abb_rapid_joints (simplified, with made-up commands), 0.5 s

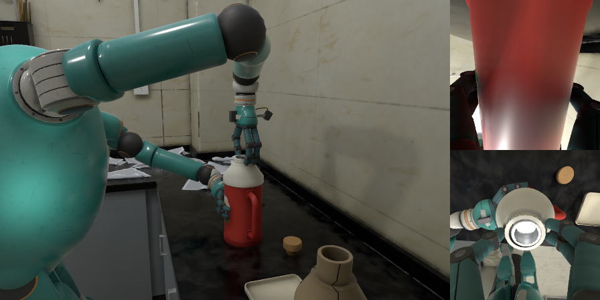R joints 109 64 -94 99 105 -77 156, 488 -191 254, -1 1 -100, -19 -98 0, 57, tips 0 -37 145, 12 37 146, -12 37 147. L joints 62 10 -55 46 -41 48 -14, 487 -194 97, -6 -98 -17, 100 -6 0, 103, tips 0 60 146, 12 -60 147, -12 -60 147. Torso joints 465. Base. Camera -47 -880 471, 55 81 -22, 83 -56 0
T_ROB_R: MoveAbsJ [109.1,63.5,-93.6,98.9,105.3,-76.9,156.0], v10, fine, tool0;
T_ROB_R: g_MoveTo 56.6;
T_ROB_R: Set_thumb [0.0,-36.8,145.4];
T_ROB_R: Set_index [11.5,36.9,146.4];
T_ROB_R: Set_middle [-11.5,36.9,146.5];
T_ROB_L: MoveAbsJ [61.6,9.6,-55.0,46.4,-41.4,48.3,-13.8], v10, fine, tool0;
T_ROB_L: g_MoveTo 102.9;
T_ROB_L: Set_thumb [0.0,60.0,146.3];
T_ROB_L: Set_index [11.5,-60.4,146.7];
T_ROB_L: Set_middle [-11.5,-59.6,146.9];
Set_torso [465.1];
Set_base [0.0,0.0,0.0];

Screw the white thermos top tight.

T_ROB_R: MoveAbsJ [106.9,63.7,-90.3,99.4,103.6,-78.8,115.4], v30, fine, tool0;
T_ROB_R: g_MoveTo 60.8;
T_ROB_R: Set_thumb [0.0,-38.6,145.3];
T_ROB_R: Set_index [11.5,38.6,146.5];
T_ROB_R: Set_middle [-11.5,38.6,146.5];
T_ROB_L: MoveAbsJ [61.6,9.6,-55.0,46.4,-41.4,48.2,-13.9], v10, fine, tool0;
T_ROB_L: g_MoveTo 88.0;
T_ROB_L: Set_thumb [0.0,24.5,145.5];
T_ROB_L: Set_index [11.5,-29.2,146.8];
T_ROB_L: Set_middle [-11.5,-31.3,147.2];
Set_base [-0.1,0.0,0.0];
